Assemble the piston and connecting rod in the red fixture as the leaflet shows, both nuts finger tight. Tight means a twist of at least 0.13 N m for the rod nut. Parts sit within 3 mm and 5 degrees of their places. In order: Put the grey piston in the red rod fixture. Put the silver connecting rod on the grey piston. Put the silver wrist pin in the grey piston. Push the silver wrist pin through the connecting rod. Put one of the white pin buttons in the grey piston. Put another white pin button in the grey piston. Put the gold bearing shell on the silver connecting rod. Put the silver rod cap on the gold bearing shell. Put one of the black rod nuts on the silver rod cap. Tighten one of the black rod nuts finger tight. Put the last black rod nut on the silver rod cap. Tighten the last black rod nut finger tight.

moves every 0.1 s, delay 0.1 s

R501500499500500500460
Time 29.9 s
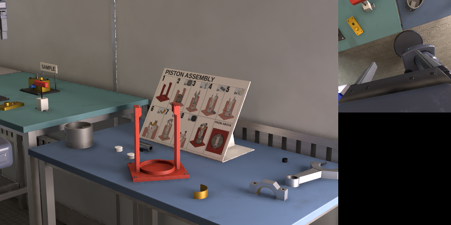C515 R340555732501600500572499430110e334497648

R507506500500505500460
R517516501500513500460
R529527502500522500460
R539537503500529500465
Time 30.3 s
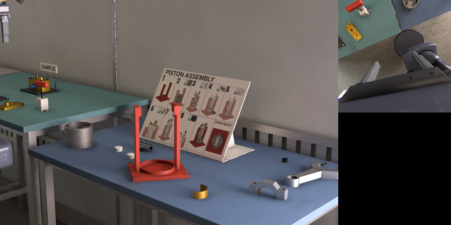C515 R344560732501600499562499422087e334497649

R545542504500533500500
R548544504500535500500
R548544503501535499500
R547544503501535499500
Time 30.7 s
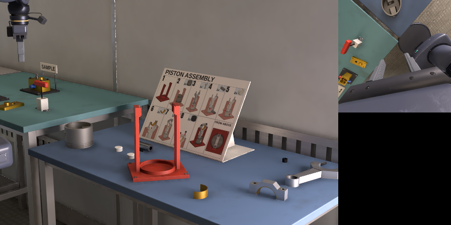C515 R363578734499600499517499401056e335496657

R547545503500535499500
R548545504500535499500
R548545503500535499500
R546544503500535499500
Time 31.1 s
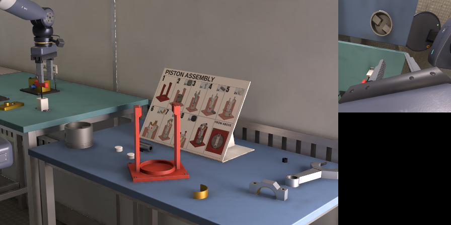C515 R383598735500600499466499406056e343498672

R547545503500536499500
R546544504501535499500
R547544504501535499500
R546543504501534499500
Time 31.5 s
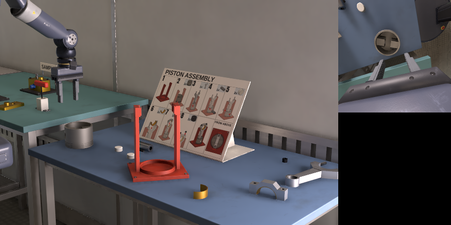C515 R403617736499600499423499437056e358504686

R539537503500529499500
R529528502500522499500
R517516501501513499500
R507506500501506500500
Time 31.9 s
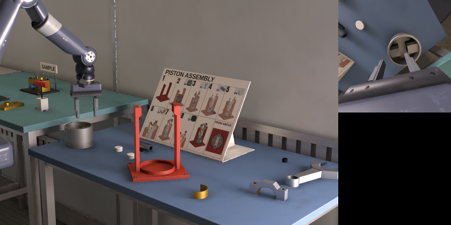C515 R418632737500600499404499471056e373514696

hold
R500499499
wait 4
R499499499
hold
hold
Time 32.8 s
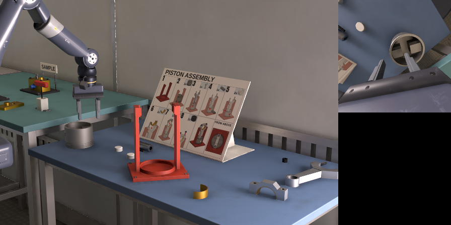C515 R419632737500600500404500473056e375515696

R500501499
R497510497499499500500
R495521496
R496529497
R499531499
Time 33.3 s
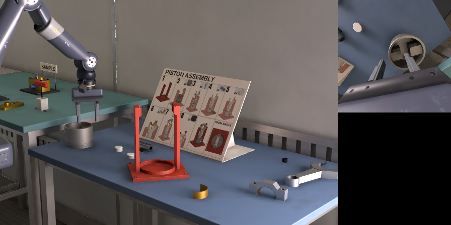C515 R418637736499600499404499472056e376517698

R500529499
R500523499
R499513499
R499504499
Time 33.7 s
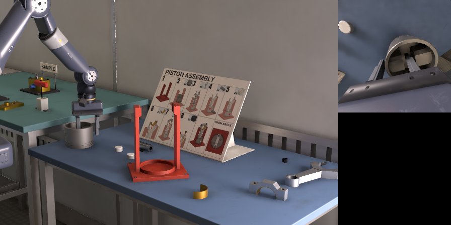C515 R418649736499600499404499472056e381523703

hold
R500499499500500499460
R500499500500500499460
R499499500501500500460
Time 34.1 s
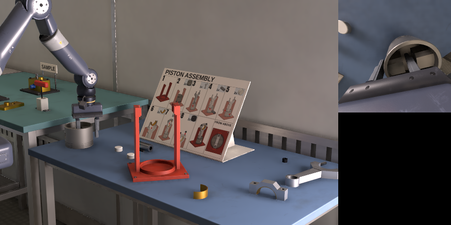C515 R418650736500600499404500472051e382524703

R500499499501500500460
R500499499500500500490
R500499499500500500490
R500499499500500500490
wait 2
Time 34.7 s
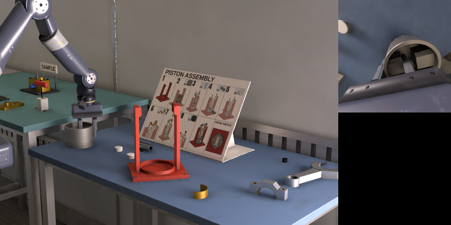C515 R418650736500600499404500472039e382523703

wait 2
R499486500500499500500
R498473500500497500500
R493465502497487500500
R487464504494476499500
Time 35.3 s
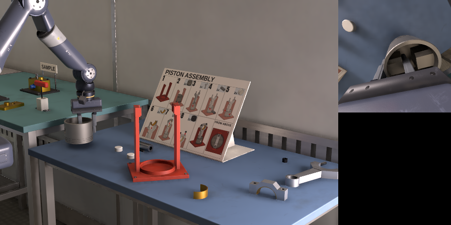C515 R417644737501600499405501468039e379521701

R482464508493468499500
R478466510493464501500
R471465516494462502500
R464464522497463503500
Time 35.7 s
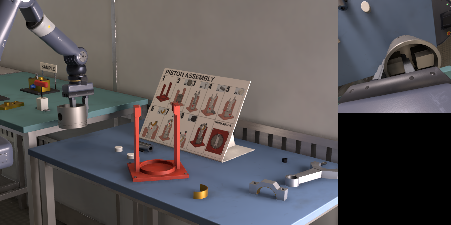C515 R409630741505599490432496426039e369514700

R458470527500469504500
R454478531502475505500
R452489533504481505500
R453495532505486504500
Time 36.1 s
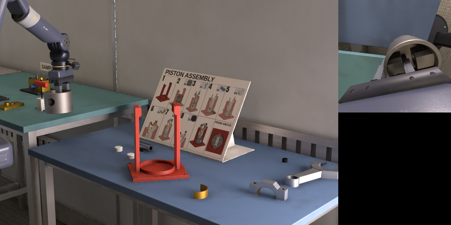C515 R391620754504600493470495405039e358509699

R462499526504491503500
R474499518503495503500
R487499509
hold
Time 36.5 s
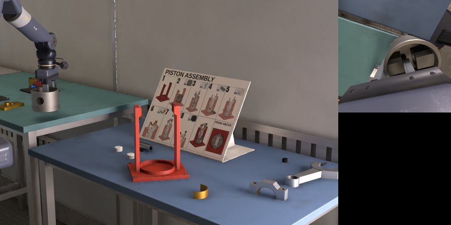C515 R377621764500600500483500401039e352510702

R500497499499500500500
hold
hold
B501496500
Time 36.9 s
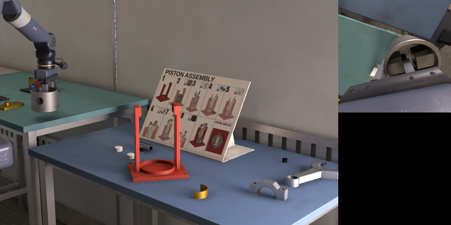C515 R376621765500600500483500401039e352510703

B503489500
B505481500
B507474500
B508466500
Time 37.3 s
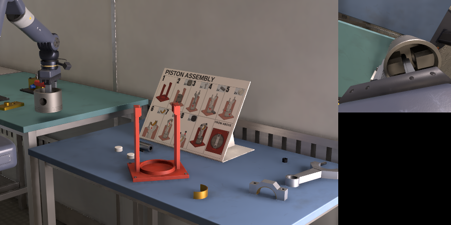C515 R381621762500600500483500401039e356510701

B510459500
B512453499
B513448499
B514443500
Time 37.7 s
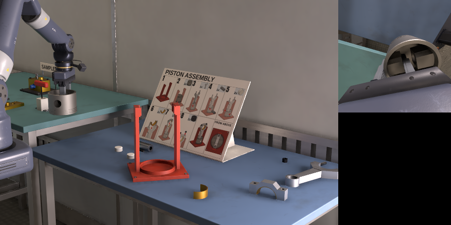C515 R398621752500600500483500401039e371510692

B515440500
B516436500
B517434500
B518431499
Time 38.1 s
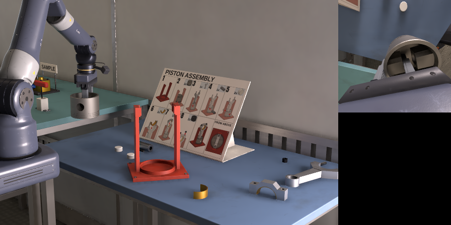C515 R422621739500600500483500401039e394510679

B517430499
B517431500
B517433500
B517435499
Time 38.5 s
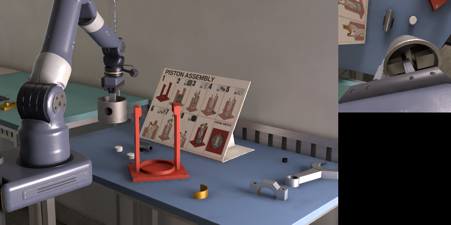C515 R450621723500600500483500401039e422510663

B515439499
B514442500
B513446500
B512452500
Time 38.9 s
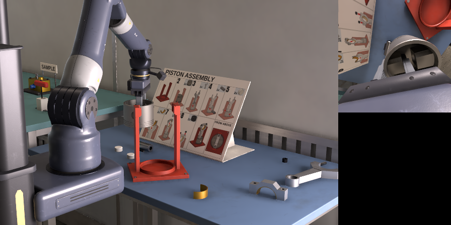C515 R474621709500600500483500401039e446510649

R499496499498500500500 B511458500
B509463500
B507471500
B506479500
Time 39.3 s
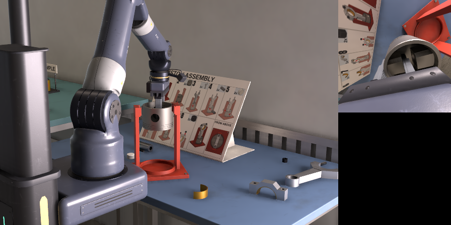C515 R489621700500600499483499401039e463510639

B504486500
hold
hold
hold
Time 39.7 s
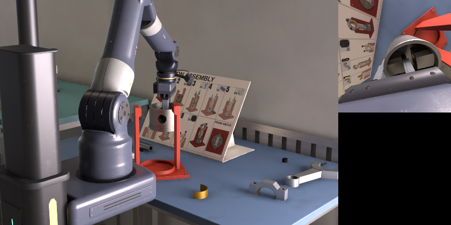C515 R494621697500600499483499401039e469510636

hold
hold
hold
hold
R492505501499494500500
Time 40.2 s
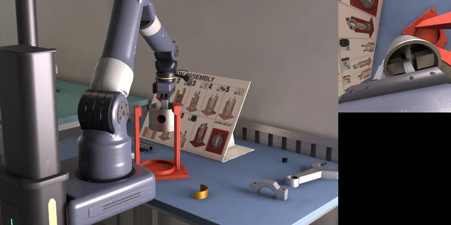C515 R494621698500600499483499401039e469510636

R483515503499488500500
R473525505499482500500
R469529506499479501500
R473525505499482501500
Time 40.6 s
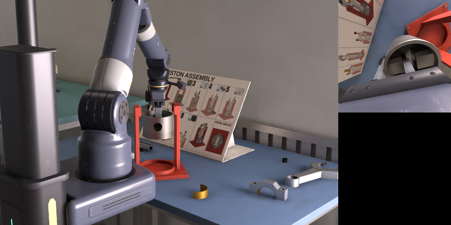C515 R485630700501600500503500400039e467512641

R481517503499487500500
R491505501499494500500
R497499499
hold
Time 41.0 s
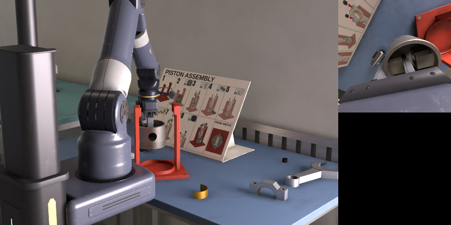C515 R478637702500600500519499402039e464517647

hold
R500496498
hold
hold
R500496497
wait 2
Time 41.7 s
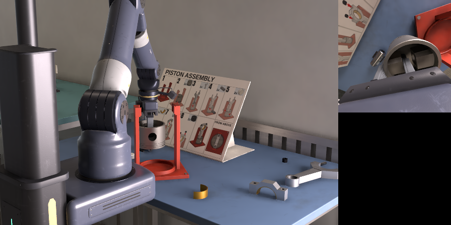C515 R478638702500600499519499402039e464516647

hold
R504499486
R507502472
R509503461
R510504458
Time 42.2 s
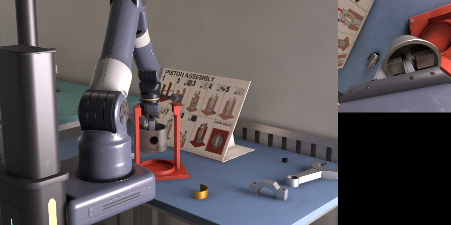C515 R480639694500600500519500402039e465515645

R509502460
R508500462499500499500
R507498464
R506498467
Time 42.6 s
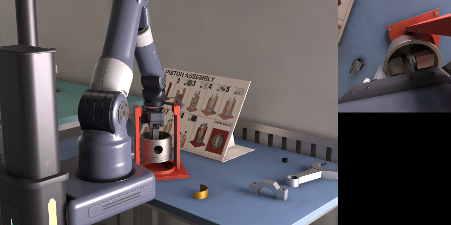C515 R484641678501600501519500402039e468511638

R505501477
R503503486
R501505494
R500506497
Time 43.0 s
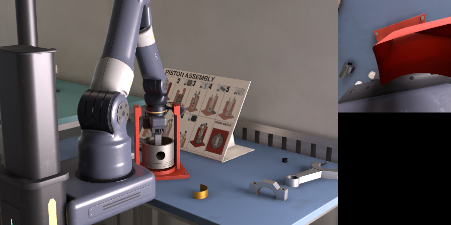C515 R485643669501600500519500402039e469509634

R500507499
R500507498
hold
R502501498
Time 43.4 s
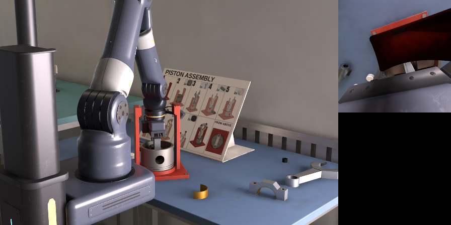C515 R485647669501600500519500402039e470511638

hold
hold
R500496499499500500500
hold
hold
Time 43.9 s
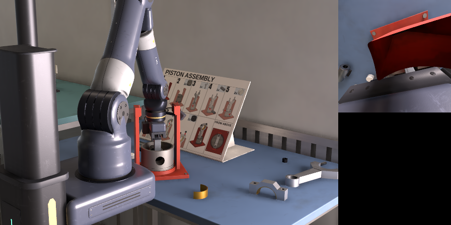C515 R485647669500600500519500402039e471512638

hold
R501500499500500500515
hold
hold
hold
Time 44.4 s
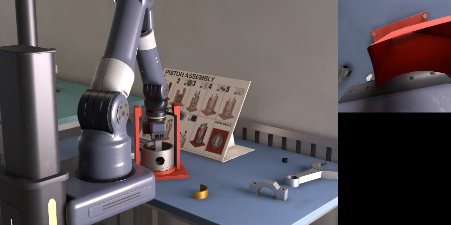C515 R485647669500600500519500402054e471512638

hold
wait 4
R500500500500499500500
hold
hold
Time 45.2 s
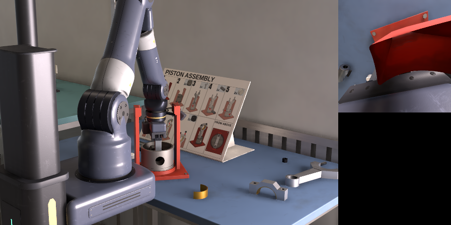C515 R485648669500600500519500402054e471512638

R500485499
R501470499
R500460502
R498457509
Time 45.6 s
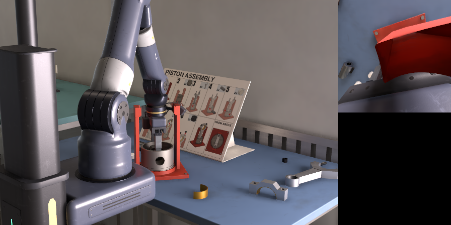C515 R485641669500600500520500402054e469508633

R493465529
R490477549
R489483559500501501500
R494484556500504501497
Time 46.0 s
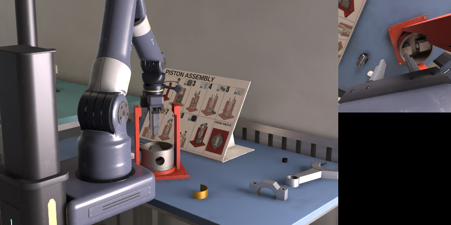C515 R483627682501600500520500402054e464505629

R516485536498515503500
R540487512496526505500
R555491493496531505500
R558495482495533504500
